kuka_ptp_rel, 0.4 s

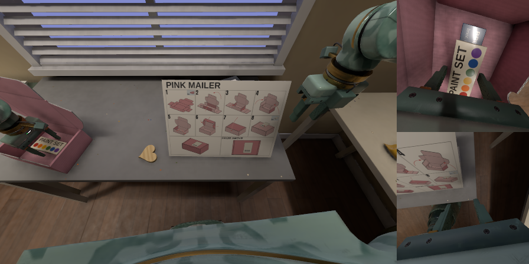R joints 111 75 -96 127 134 -114 89, 383 -331 251, 1 -1 -100, 0 -100 1, 49. L joints 53 52 -36 48 91 -100 -94, 506 574 34, 0 0 -100, -94 34 0, 72. Torso joints 301. Base. Head -6 56. Camera 151 -8 564, 55 -6 -83, -11 -99 0

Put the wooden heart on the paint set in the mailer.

L: PTP_REL {A1 -1.73, A2 8.51, A3 0.98, A4 20.59, A5 11.61, A6 -13.18, A7 16.12}
